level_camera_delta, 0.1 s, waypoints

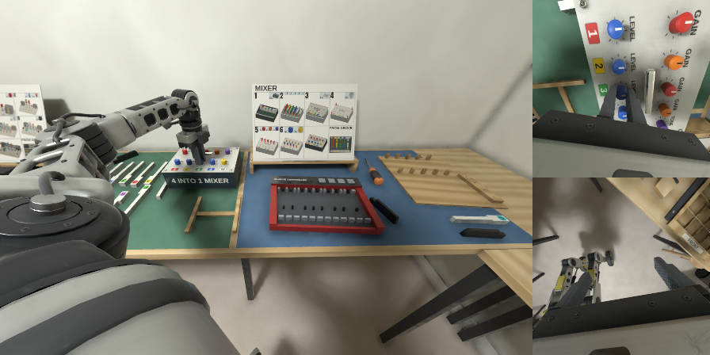R 475 208 -156, 0 100 0, 77 0 -64, 110. L -245 348 567, 0 100 -1, 30 1 95, 18. Base. Head 40 37. Camera 455, 0 60 80, 100 0 0

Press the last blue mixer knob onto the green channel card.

R500500500 L500514500500500500482 B500500500 E498500
